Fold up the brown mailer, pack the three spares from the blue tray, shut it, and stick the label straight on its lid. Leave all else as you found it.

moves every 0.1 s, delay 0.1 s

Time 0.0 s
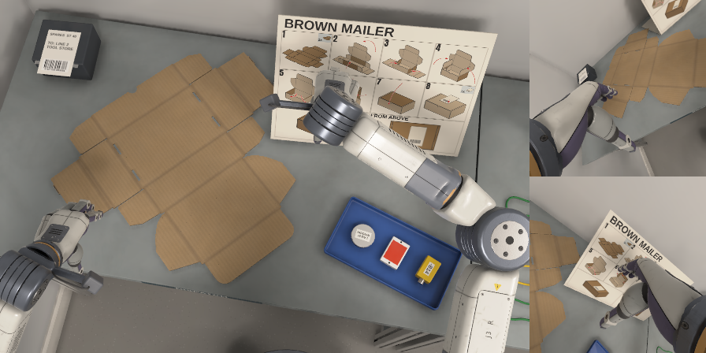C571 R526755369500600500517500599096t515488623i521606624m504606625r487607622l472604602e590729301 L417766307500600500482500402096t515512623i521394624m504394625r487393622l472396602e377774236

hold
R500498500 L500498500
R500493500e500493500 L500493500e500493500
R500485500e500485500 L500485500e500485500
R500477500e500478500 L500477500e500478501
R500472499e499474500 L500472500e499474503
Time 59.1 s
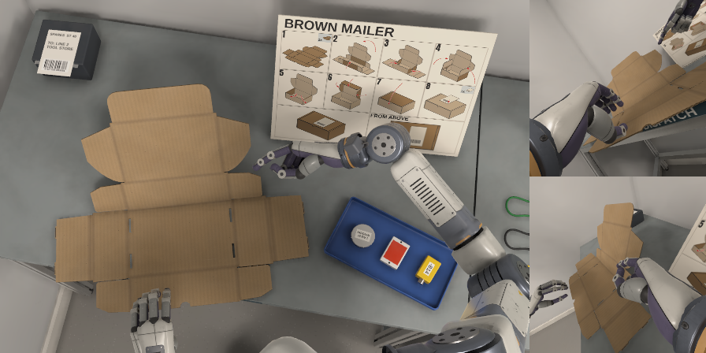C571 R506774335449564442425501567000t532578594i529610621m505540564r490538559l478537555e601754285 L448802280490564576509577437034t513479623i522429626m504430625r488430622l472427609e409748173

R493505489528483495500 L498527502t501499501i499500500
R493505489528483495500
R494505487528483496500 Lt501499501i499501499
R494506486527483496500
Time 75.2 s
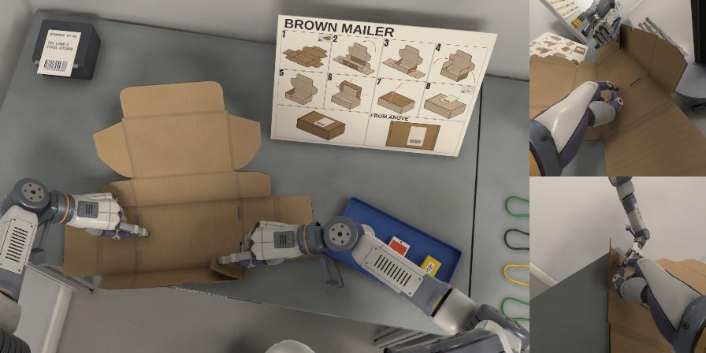C571 R488810308447585499415447497000t532578595i528611621m505540564r490538559l478537555e596765263 L418811325515599500401515495000t533422595i529389621m505460564r490463559l478463555e393734256

R505498508i501500500
R513490520i501499500 Li497518505
R518486524 Li497519505
R520485521i501498501
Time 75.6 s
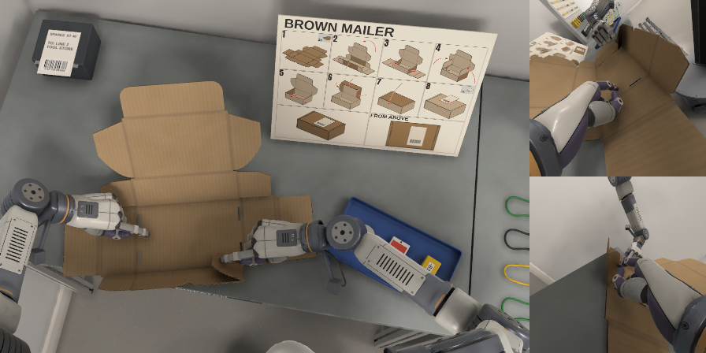C571 R494806314447585499415447497000t532578595i529611621m505540564r490538559l478537555e598763265 L419811325515599500401515495000t533422595i529389621m505460564r490463559l478463555e393734256

R521482519
R520476514i500499500
R515464508 Li497519505
R508462504
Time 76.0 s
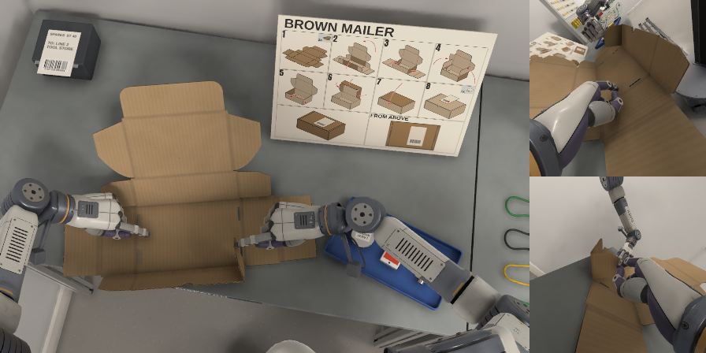C571 R501797318447585499415447497000t532578595i529609621m505540564r490538559l478537555e605758268 L419811325515599500401515495000t533422595i529389621m505460564r490463559l478463555e394734256

R503475502 Li497520505
R500492501
hold
hold
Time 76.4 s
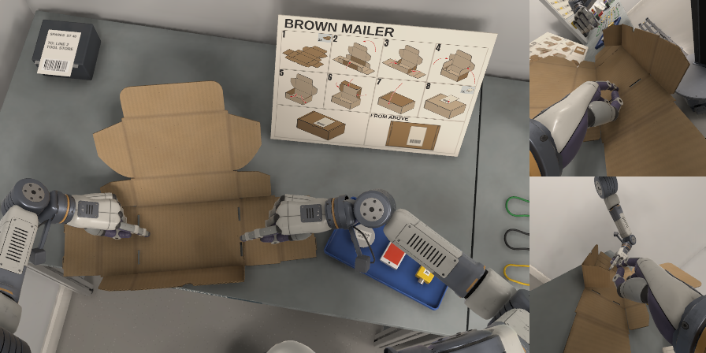C571 R502790318447585499415447497000t532578595i529609621m505540564r490538559l478537555e608756269 L419811325515599500401515495000t533422595i529390621m505460564r490463559l478463555e394734256

hold
hold
R498501502
hold
Li497520505
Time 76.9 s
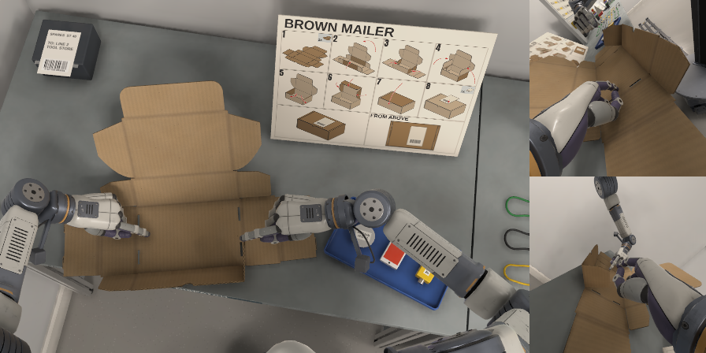C571 R501790318447585499415447497000t532578595i529609621m505540564r490538559l478537555e608756269 L419811325515599500401515495000t533422595i529390621m505460564r490463559l478463555e394734256

hold
R499501502
hold
R503501508500502499500 Li497521505
R513501523499506498500e507492506
R524501537499510496500e510489509
R529501545499512495500
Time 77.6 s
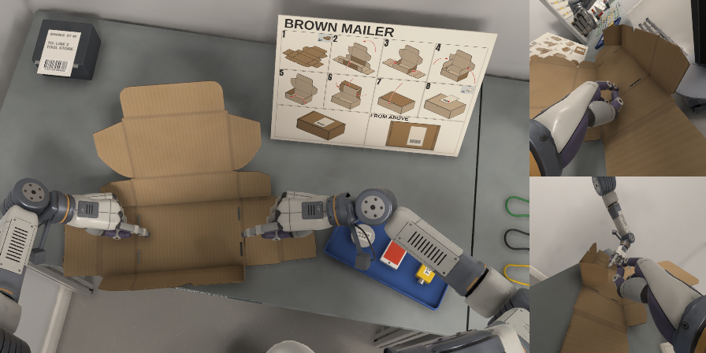C571 R505790323448586501414448502000t532578595i529609621m505540564r490538559l478537555e610754271 L419811325515599500401515495000t533422595i529390621m505460564r490463559l478463555e394734256

R529502544500512495500
R528503545500512495500
R524508543500511496500
R514520540500508497500
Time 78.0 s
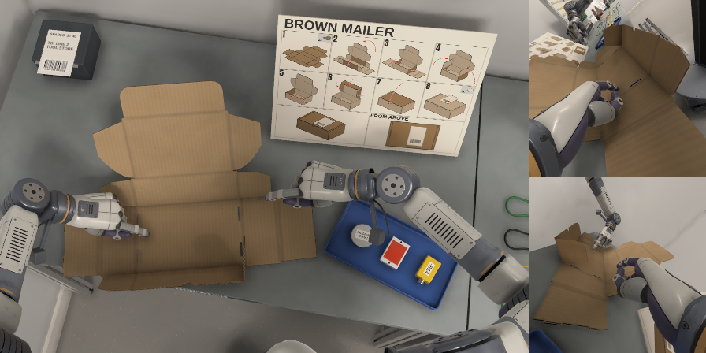C571 R517791341455589508413454516000t532578595i529609621m505540564r490538559l478537555e612751275 L419811325515599500401515495000t533422595i529390621m505460564r490463559l478463555e394734256

R502533535500505498500
R491541529
R482542521
R472539509
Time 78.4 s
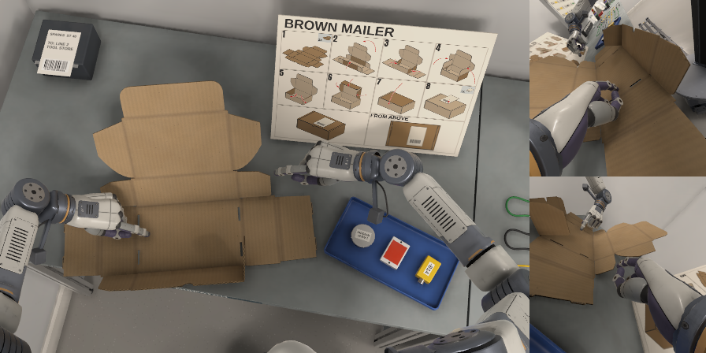C571 R517806354457590511413456522000t532578595i529609621m505540564r490538559l478537555e600757280 L419811325515599500401515495000t533422595i529390621m505460564r490463559l478463555e394734256

R472526498500501498500
R486507485499504496500
R501490477499506494500
R504483471498507494500i500499501
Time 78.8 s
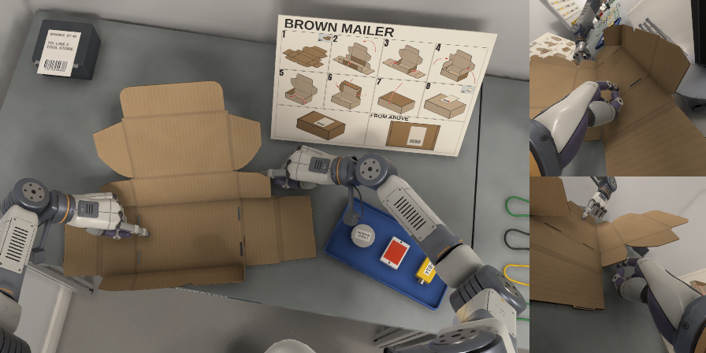C571 R511811350462592511412460526000t532578595i528610621m505540564r490538559l478537555e599759278 L419811326515599500401515495000t533422595i529390621m505460564r490463559l478463555e394734256

R498482471498508494500
R490484471498508494500i501500500
R484485473497508494500i501501500
R478486475496509493500
